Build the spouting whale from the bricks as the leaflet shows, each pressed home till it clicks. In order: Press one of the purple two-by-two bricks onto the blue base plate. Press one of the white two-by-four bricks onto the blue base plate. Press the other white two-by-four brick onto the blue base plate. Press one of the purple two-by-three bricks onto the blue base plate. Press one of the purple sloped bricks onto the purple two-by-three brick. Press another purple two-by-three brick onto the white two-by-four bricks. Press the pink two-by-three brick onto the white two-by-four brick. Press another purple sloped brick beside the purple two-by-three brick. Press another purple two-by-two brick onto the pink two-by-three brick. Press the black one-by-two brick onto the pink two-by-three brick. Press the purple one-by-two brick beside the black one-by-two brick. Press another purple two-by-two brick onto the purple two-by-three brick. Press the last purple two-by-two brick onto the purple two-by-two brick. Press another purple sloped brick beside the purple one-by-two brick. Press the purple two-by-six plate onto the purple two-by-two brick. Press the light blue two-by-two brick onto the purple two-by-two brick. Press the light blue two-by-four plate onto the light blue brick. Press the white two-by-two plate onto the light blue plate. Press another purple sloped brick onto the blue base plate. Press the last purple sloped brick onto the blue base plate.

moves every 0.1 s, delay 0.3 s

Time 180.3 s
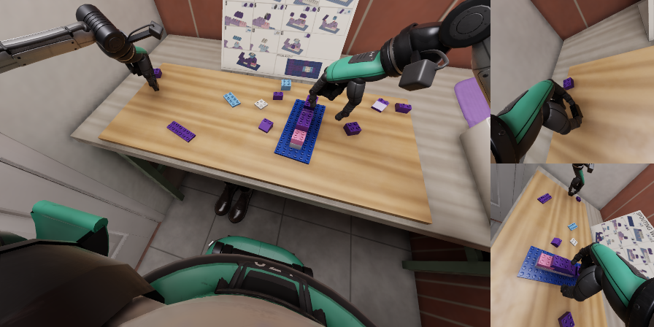C561 R548577328499600501423498564031t516515624i515579625m506543574r490541565l478540558e607568252 L422590380500600500528500404015t515475624i515434625m506456571r490460563l479461557e387531283

R530500500500520499500l500499501 L533494482500519500500
R530500500500520500500 L533495482500519500500m500500497r500499498l500499498
R530500501500519500500 L533496482499519499500
R529503501499519500500 L533497482499520499500m500500497r499499498l500499498
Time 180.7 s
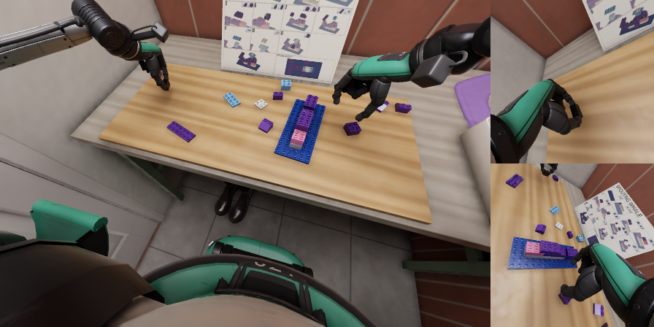C561 R560577328500600501444499583032t516515624i515579625m506543574r490540566l479540559e612566245 L435586373499600500500500400014t515474624i515434625m506456567r490460559l479460554e385531280

R527507500499519499500 L533497482500520499500
R521510500500516499500 L533497483500519500500
R513512500500512500500 L533496483500519500500m500499499r500498499l500500499
R507511500500507500500 L534496482500519500500e505496508
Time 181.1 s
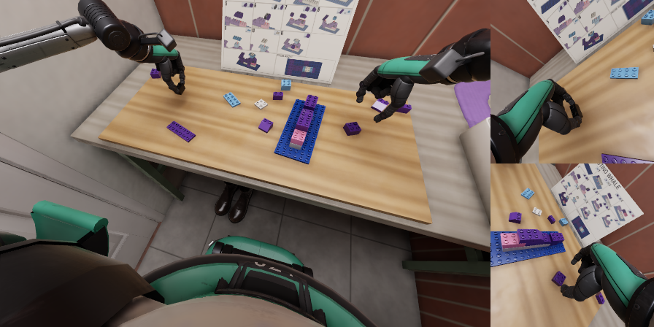C561 R572578329499600500470500595032t516515624i515579625m506543574r490540566l478539560e616565239 L449585366500600500472500404014t515474624i515434625m506456564r490459557l479459552e384531279

R503509500 L533497482499519499500
R501505500 L533496482499519499500
L531497483500518499500
L520498490500512500500
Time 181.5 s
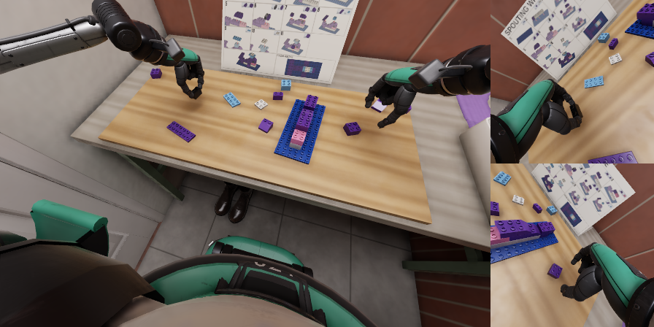C561 R578583329500600500485500599032t516515624i515579625m506543574r490540566l478539560e617566235 L463583359500600501447500415015t515474624i515434625m506455563r490457556l478458551e386531282

L507499496
hold
hold
hold
